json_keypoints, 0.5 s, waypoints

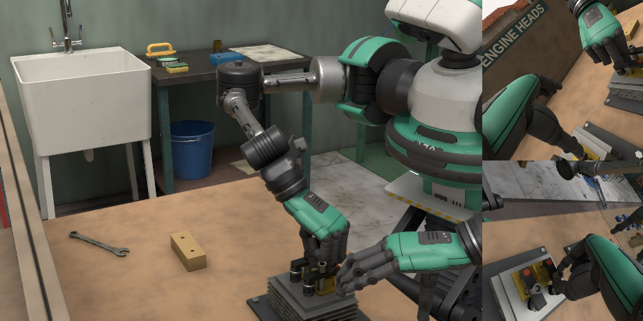R 441 20 913, 0 -1 -100, -37 93 -1, 5, tips 15 31 124, 16 57 126, 6 43 74, -9 40 65, -21 40 59. L 503 189 965, 24 -26 -94, -57 75 -35, 96, tips 15 12 123, 21 -106 124, 4 -106 125, -13 -107 122, -28 -104 102. Base. Camera 1060 577 1441, -58 -72 -38, -78 63 -2
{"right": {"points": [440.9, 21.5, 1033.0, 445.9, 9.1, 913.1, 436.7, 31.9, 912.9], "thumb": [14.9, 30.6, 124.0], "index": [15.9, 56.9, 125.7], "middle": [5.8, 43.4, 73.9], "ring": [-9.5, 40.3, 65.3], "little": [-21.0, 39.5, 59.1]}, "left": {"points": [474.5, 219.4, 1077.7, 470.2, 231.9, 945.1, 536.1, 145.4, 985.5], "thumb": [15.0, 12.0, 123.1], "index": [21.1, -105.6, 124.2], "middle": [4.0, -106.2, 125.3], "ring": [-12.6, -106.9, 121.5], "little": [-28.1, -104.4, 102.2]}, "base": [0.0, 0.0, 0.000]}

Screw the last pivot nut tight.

{"right": {"points": [442.1, 19.5, 1033.4, 438.2, 10.8, 913.4, 447.9, 28.3, 913.5], "thumb": [16.3, 43.0, 120.9], "index": [18.1, 42.6, 120.4], "middle": [6.6, 43.4, 68.7], "ring": [-10.0, 40.2, 59.5], "little": [-20.1, 40.1, 54.7]}, "left": {"points": [474.4, 219.2, 1077.9, 470.2, 231.9, 945.3, 536.0, 145.4, 985.6]}, "base": [0.1, 0.0, -0.001]}
